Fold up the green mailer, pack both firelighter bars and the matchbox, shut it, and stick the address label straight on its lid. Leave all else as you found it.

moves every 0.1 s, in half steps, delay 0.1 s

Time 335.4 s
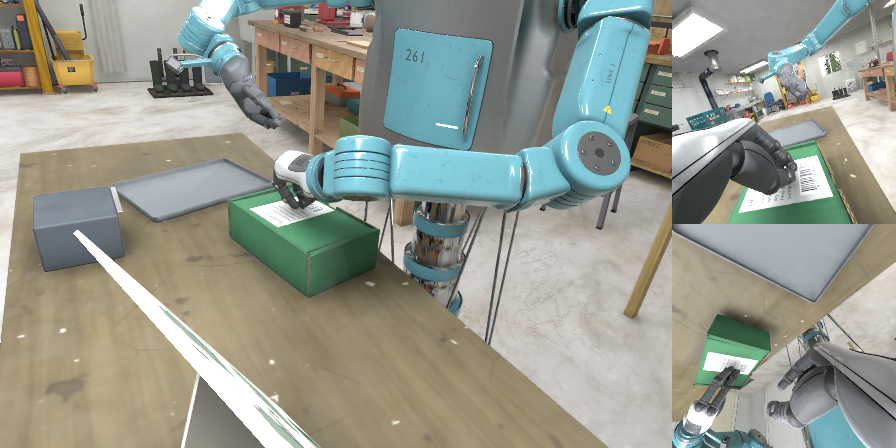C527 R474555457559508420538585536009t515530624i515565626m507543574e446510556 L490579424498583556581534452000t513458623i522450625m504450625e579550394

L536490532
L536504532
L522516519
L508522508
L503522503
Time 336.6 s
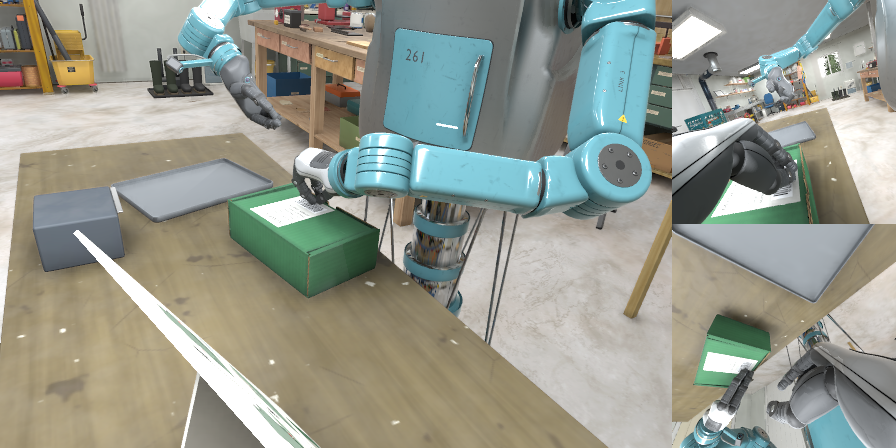C527 R474555457559508420538585536009t515530624i515565626m507543574e446510556 L497580430497583556580535452000t513458623i522450625m504450624e587553394

L491486513
L482484524e483492498
L482496524
L488512516
L496520507
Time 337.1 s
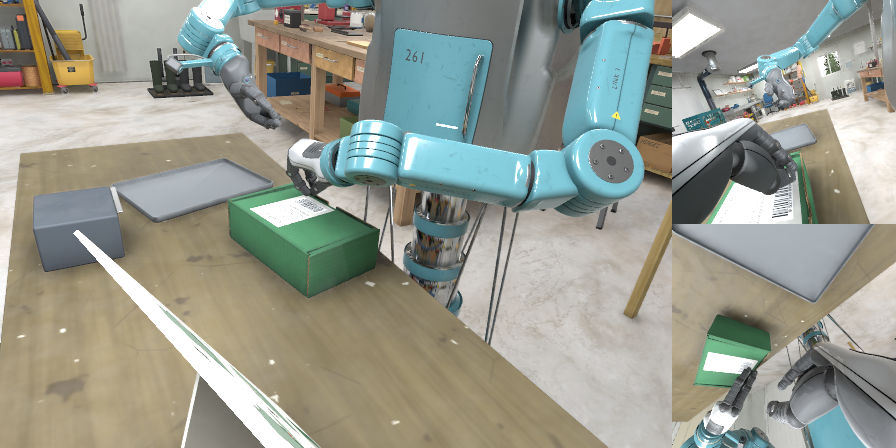C527 R474555457559508420538585536009t515530624i515565626m507543574e446510556 L494579434498583556581534452000t513458623i522450625m504450625e584552394

L499518502
L499500498
L496486495
L480482481
L464486468
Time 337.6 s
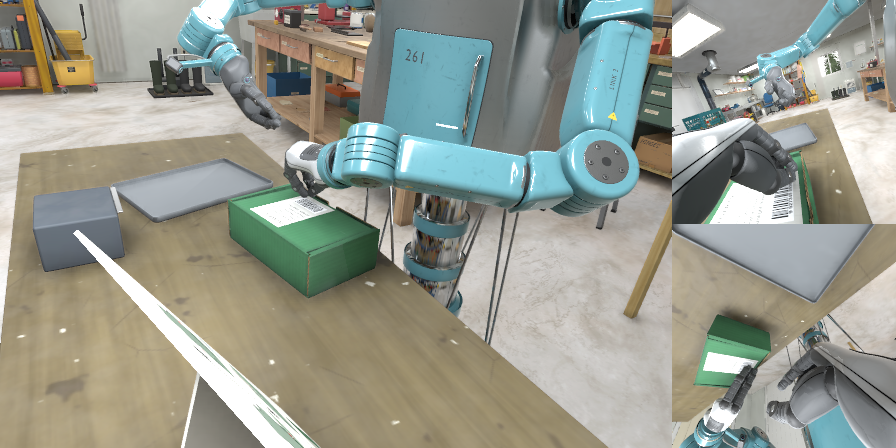C527 R474555457559508420538585537009t515530624i515565626m507543574e446510556 L493579434498583556581534452000t513458623i522450625m504450625e583552395

L464498468
L473510478
L487518489
L497518497
L500500500
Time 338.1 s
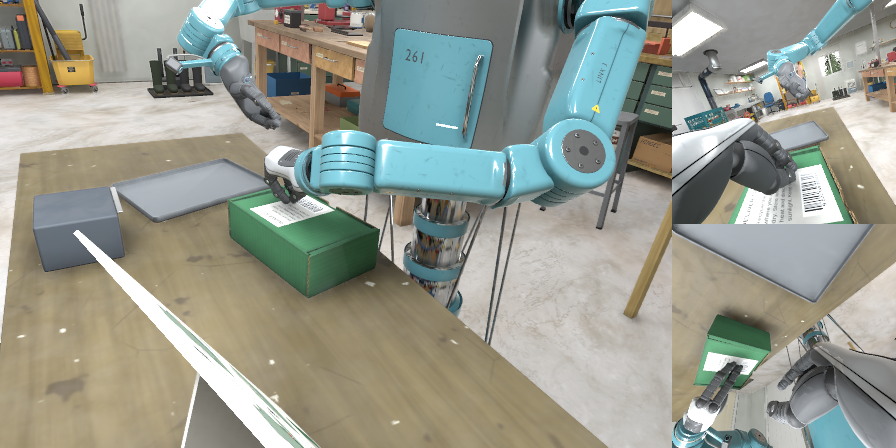C527 R474555457559508420538585537009t515530624i515565626m507543574e446510556 L486580428498583556581534452000t513458623i522450625m504450625e575550396

L496486495
L478482481
L462486469
L465498470
L475510478
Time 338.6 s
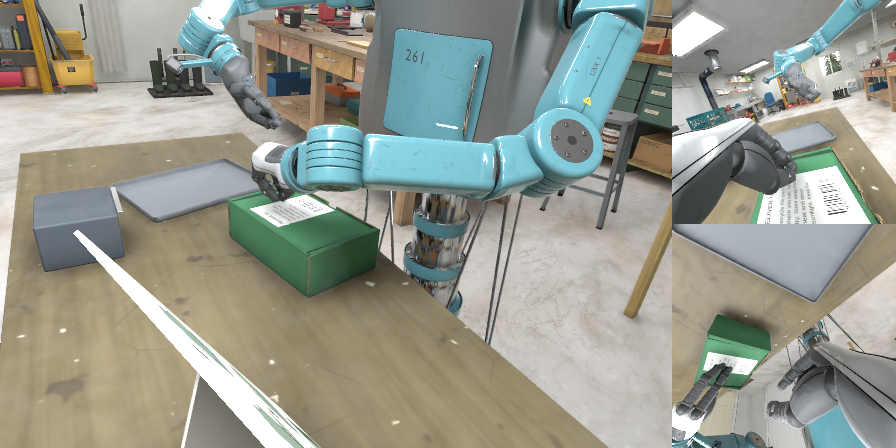C527 R474555457559508420538585537009t515530624i515565626m507543574e446510556 L481577424498583556581534452000t513458623i522450625m504450625e570547396

L486518487
L495518495
L501500498
L507484494
L518482476
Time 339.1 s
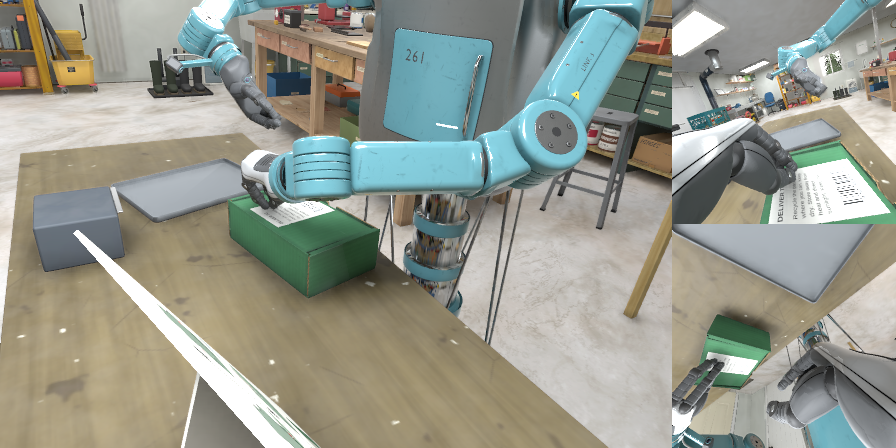C527 R474555457559508420538585536009t515530624i515565626m507543574e446510556 L479579421498583556581534452000t513458623i522450625m504450625e566545397

L533490460
L535502461
L528510472
L513518486
L505520496
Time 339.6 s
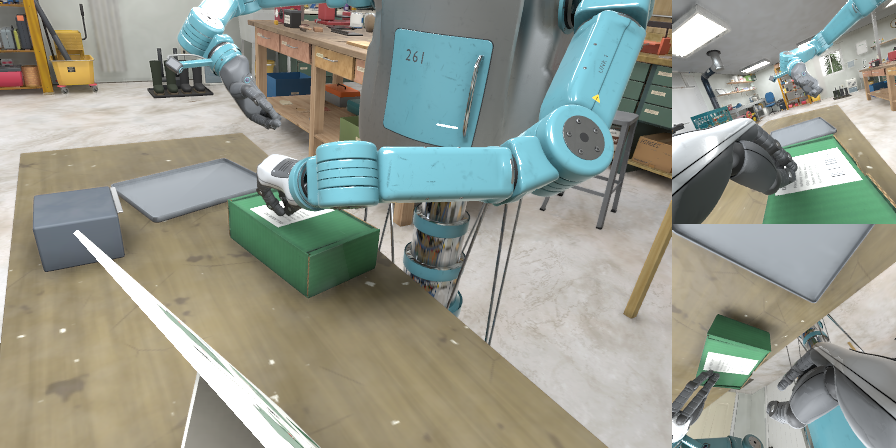C527 R474555457559508420538585537009t515530624i515565626m507543574e446510556 L486578413498583556581534452000t513458623i522450625m504450625e572545393

L502502499e503496495
L505486503e511494489
L520482519e532506489
L536490534
L538504531
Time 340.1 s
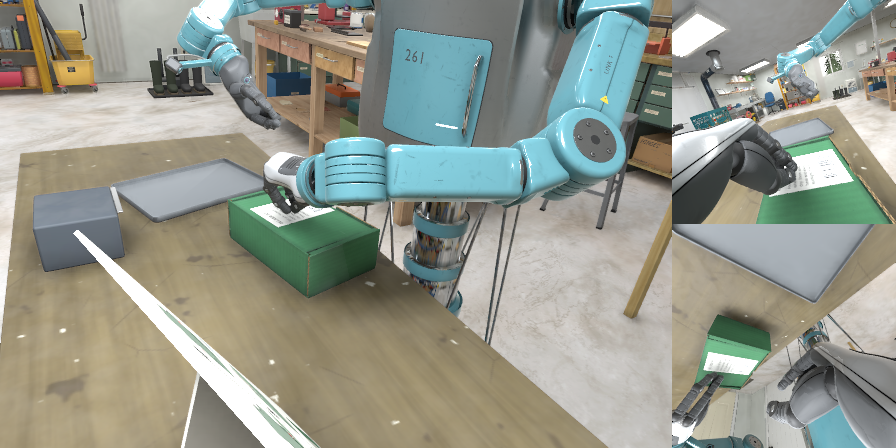C527 R474555457559508420538585536009t515530624i515565626m507543574e446510556 L489577416498583555581534452000t513458623i522450625m504450625e575545392

L527514522
L513520511
L504520505
L501500502
L505486505
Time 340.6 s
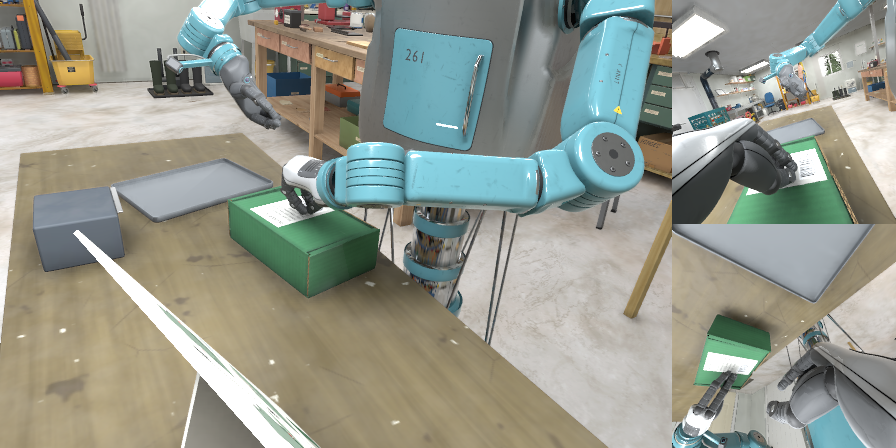C527 R474555457559508420538585536009t515530624i515565626m507543574e446510556 L494580420498583556581534452000t513458623i522450625m504450624e582549392

L520484519
L536490532
L537504529
L526514520
L511520511
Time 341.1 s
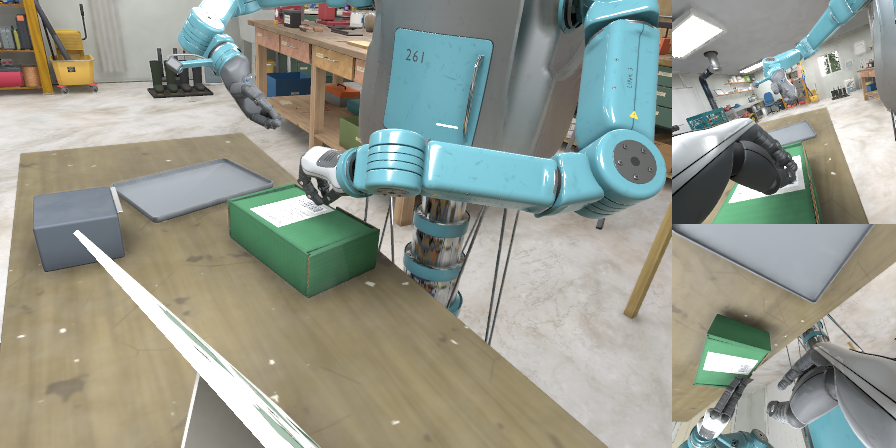C527 R474555457559508420538585536009t515530624i515565626m507543574e446510556 L500578425498583555581534452000t513458623i522450625m504450625e589551392

L503518503
L501498502
L502482499
L500466500
L500462500
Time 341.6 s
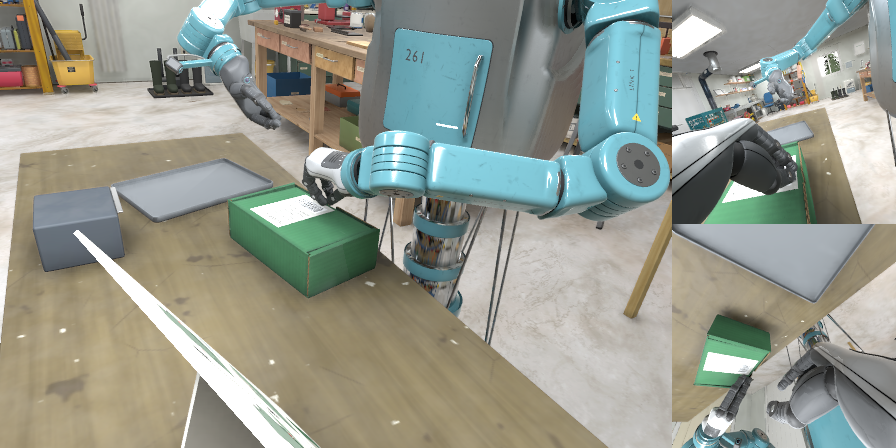C527 R474555457559508420538585537009t515530624i515565626m507543574e446510556 L501578426498583556581534452000t513458623i522450625m504450625e591552392

L500476500
hold
hold
hold
Rt500494501i500506500 L498486501t501501500i500499500m500498500
Rt500488501i500511500 L499470498500498500500t500514502i501485503m500485502
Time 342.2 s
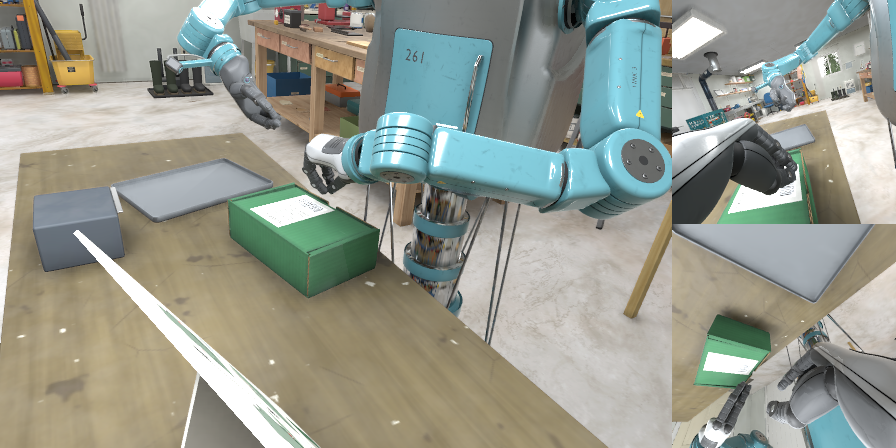C527 R474555457559508420538585537009t515530624i515565626m507543574e446510556 L501574426498583556581534452000t513458623i522450625m504450625e591550391

Rt500483500i500516500 L505452488498490499500t501526502i500471502m499473502e515478477
Rt500484500i500515500 L512442476495480497500t500530501i500470500m500472501e531470471
L520452461493468496500t501522499i499480498m501483499e552472471
Rt500495500 L526470449491460496500i499490498m501489498
L528480445490456494500
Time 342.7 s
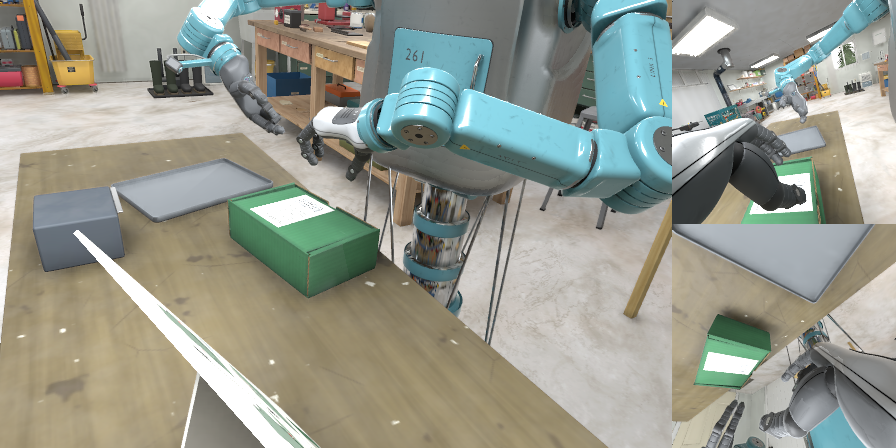C527 R474555457559508420538585536037t515511625i515583626m507543574e446510556 L503562421492585552587531463051t514487625i522419627m504421627e597545385

L526480443490454494500
L526480445488454495500
L526480445488454495500
L526480445490454492500
L526482445490454492500
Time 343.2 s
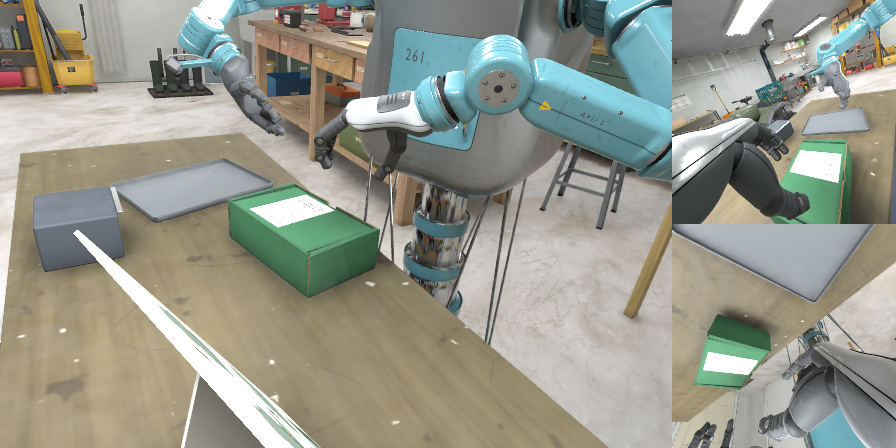C527 R474555457559508420538585536039t515509625i515584626m507543574e446510556 L510557406477591536597525499061t515491624i521416626m504416625e614538381

L524482450490458494500
L519486455491462496500
L514490467493472496500
L509492479495482497500
L505496488498490499500
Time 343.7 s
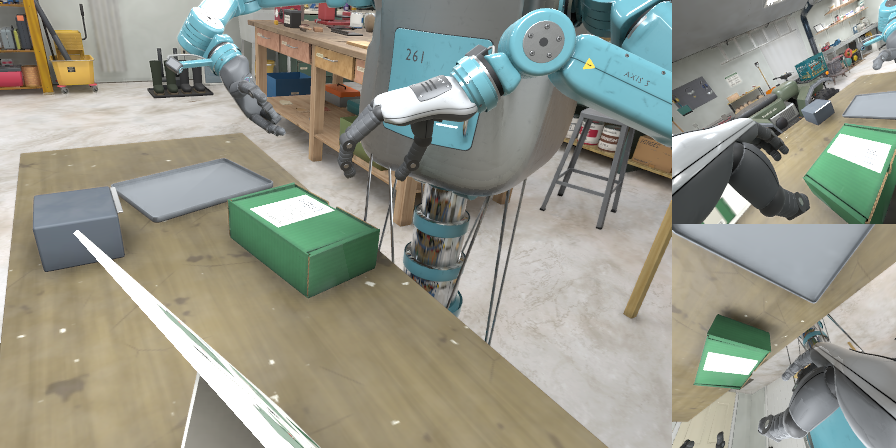C527 R474555457559508420538585536039t515509625i515584626m507543574e446510556 L516553393472594519592521532061t515491624i521416626m504416625e621534380

hold
L500500500
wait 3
R501500502
hold
R502500501
hold
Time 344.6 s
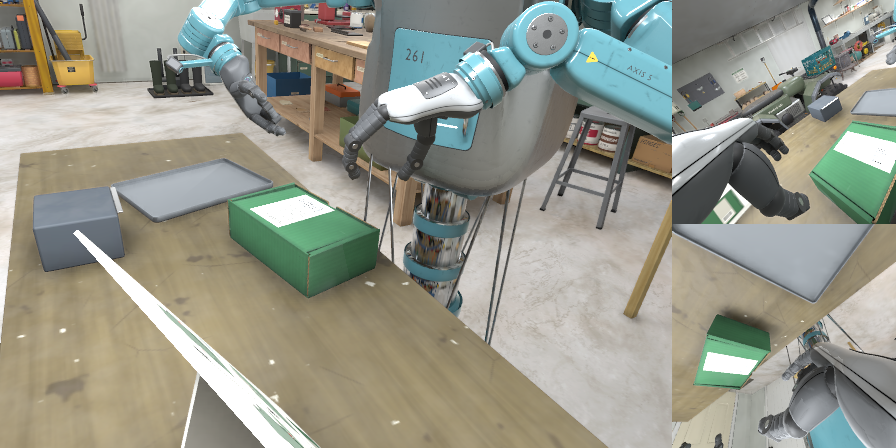C527 R474555457559508420538585536039t515509625i515584626m507543574e446510556 L516552391472594517591521536061t515491624i521416626m504416625e621534380

R500500500
hold
hold
hold
hold
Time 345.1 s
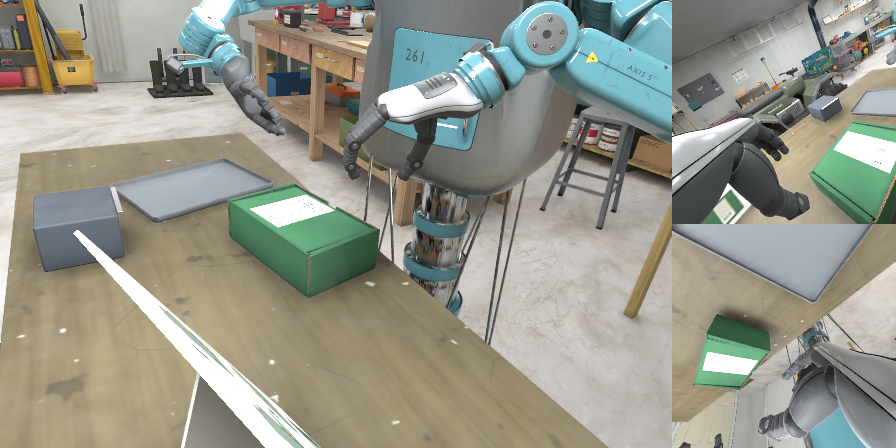C527 R474555457559508420538585537039t515509625i515584626m507543574e446510556 L516552391472594517591521536061t515491624i521416626m504416625e621534380

hold
hold
hold
hold
hold
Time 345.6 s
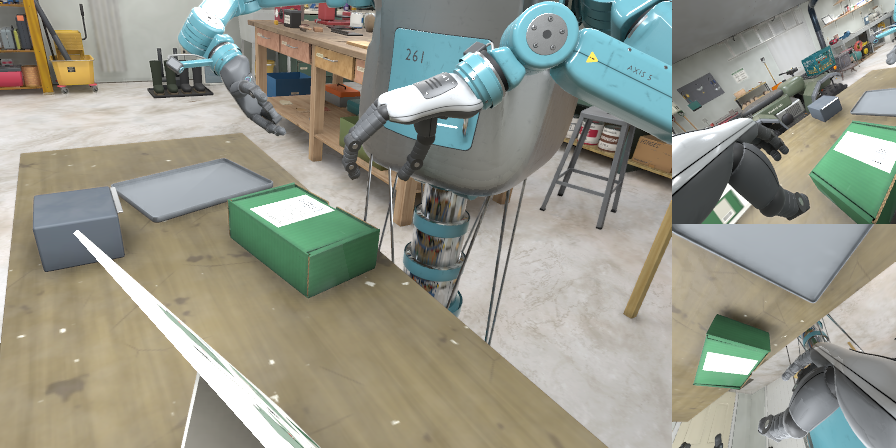C527 R474555457559508420538585537039t515509625i515584626m507543574e446510556 L516552391472594517591521536061t515491624i521416626m504416625e621534380

done
